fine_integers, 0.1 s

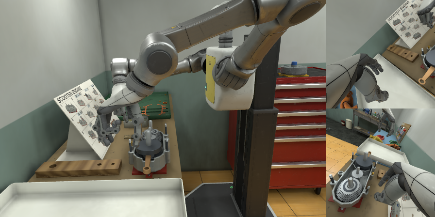R 508 214 929, -19 1 -98, 19 98 -3, 10, tips 15 31 134, 16 70 136, 7 46 79, -11 43 71. L 459 599 1003, 0 0 -100, -97 25 0, 58, tips 13 -14 134, 26 -88 135, 7 -88 135, -11 -44 71. Base. Camera 347 1118 1243, 1 -96 -30, -100 0 -4
50843,21389,92856,-2922,-29332,201,1049,1540,3140,13413,1641,7002,13570,719,4615,7885,-1060,4320,7104,45891,59855,100264,-19175,24868,75,5826,1256,-1362,13360,2610,-8787,13547,728,-8829,13528,-1057,-4370,7118,0,0,0

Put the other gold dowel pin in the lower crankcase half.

52093,15803,92810,-4007,-29330,479,1080,1488,3128,13411,1675,6955,13564,716,4671,8013,-1044,4384,7040,45875,59890,100255,-19178,24863,82,5871,1266,-1326,13337,2608,-8805,13548,727,-8889,13533,-1055,-4370,7128,-12,3,-2
